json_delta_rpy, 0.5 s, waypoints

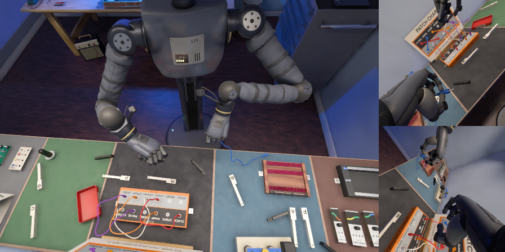R 484 -169 282, 48 -4 -88, 24 97 9, 15, tips 17 26 106, 17 68 108, 6 44 74, -10 40 66, -22 39 60. L 378 67 213, 0 -1 -100, -90 44 0, 0, tips 17 -35 106, 20 -55 108, 7 -45 62, -10 -43 56, -22 -42 51. Base. Camera 698 -14 944, -47 -1 -88, 8 99 -6

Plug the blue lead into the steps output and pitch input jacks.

{"right": {"position": {"x": 0.0, "y": -0.1, "z": 0.0}, "grip": 0.15, "index": {"index_x": 0.2, "index_y": 0.6, "index_z": 0.0}, "middle": {"middle_x": 0.0, "middle_y": 0.0, "middle_z": 0.1}, "ring": {"ring_x": 0.0, "ring_y": 0.0, "ring_z": 0.1}, "little": {"little_x": 0.2, "little_y": 0.0, "little_z": 0.0}}, "left": {"position": {"x": 7.8, "y": 56.5, "z": 89.2}, "rotation": {"roll": 1.2, "pitch": 0.9, "yaw": -20.3}, "thumb": {"thumb_x": 2.2, "thumb_y": -10.0, "thumb_z": -5.0}, "index": {"index_x": 1.1, "index_y": 9.0, "index_z": -4.9}, "middle": {"middle_x": 0.0, "middle_y": 0.0, "middle_z": 0.7}, "ring": {"ring_x": -0.1, "ring_y": -0.3, "ring_z": -0.2}, "little": {"little_x": 0.5, "little_y": 0.5, "little_z": 0.6}}}
